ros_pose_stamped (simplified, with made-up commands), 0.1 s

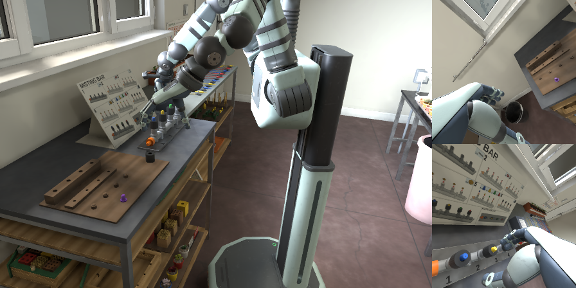R 478 -252 209, -1 0 -100, 27 -96 0, 56, tips 13 5 105, 19 74 105, 5 73 105, -8 34 56. L 407 355 343, 0 0 -100, -100 0 0, 81, tips 13 10 103, 18 -89 104, 3 -89 105, -11 -90 102. Base. Camera 349 1122 662, -7 -90 -43, -100 6 5
right_pose: {position: {x: 0.4776, y: -0.2522, z: 0.2088}, orientation: {x: -0.991, y: -0.135, z: 0.004, w: 0.000}}
right_gripper: {position: 0.0558}
right_thumb: {thumb_x: 0.0127, thumb_y: 0.0052, thumb_z: 0.1045}
right_index: {index_x: 0.0194, index_y: 0.0737, index_z: 0.1054}
right_middle: {middle_x: 0.0052, middle_y: 0.0734, middle_z: 0.1053}
right_ring: {ring_x: -0.0085, ring_y: 0.0341, ring_z: 0.0557}
left_pose: {position: {x: 0.4071, y: 0.3545, z: 0.3431}, orientation: {x: 0.707, y: -0.707, z: 0.000, w: 0.002}}
left_gripper: {position: 0.0806}
left_thumb: {thumb_x: 0.0126, thumb_y: 0.0103, thumb_z: 0.1033}
left_index: {index_x: 0.0177, index_y: -0.0890, index_z: 0.1043}
left_middle: {middle_x: 0.0034, middle_y: -0.0895, middle_z: 0.1053}
left_ring: {ring_x: -0.0106, ring_y: -0.0901, ring_z: 0.1021}
base: {forward: 0.0000, left: 0.0000, turn_left: 0.000}

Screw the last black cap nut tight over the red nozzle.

right_pose: {position: {x: 0.4869, y: -0.2061, z: 0.1984}, orientation: {x: -0.943, y: -0.334, z: 0.003, w: 0.003}}
right_thumb: {thumb_x: 0.0129, thumb_y: 0.0049, thumb_z: 0.1045}
right_index: {index_x: 0.0194, index_y: 0.0739, index_z: 0.1054}
right_middle: {middle_x: 0.0051, middle_y: 0.0727, middle_z: 0.1053}
right_ring: {ring_x: -0.0085, ring_y: 0.0341, ring_z: 0.0554}
left_pose: {position: {x: 0.4073, y: 0.3538, z: 0.3438}, orientation: {x: 0.707, y: -0.707, z: -0.001, w: 0.000}}
base: {forward: 0.0001, left: 0.0001, turn_left: 0.000}
